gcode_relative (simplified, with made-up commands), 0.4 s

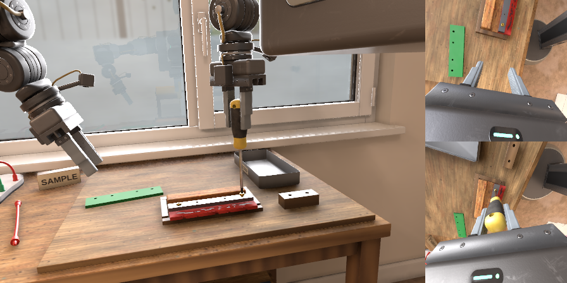R 449 -46 942, 0 0 -100, -99 -12 0, 33. L 559 221 885, -18 -45 -88, -93 36 0, 56. Camera -40 326 1048, 82 -52 -23, -54 -84 -5

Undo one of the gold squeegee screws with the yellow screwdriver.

T1 G91 G1 X-2.9 Y-0.9 Z0.1 A0.1 B-0.1 C35.1 S1.1
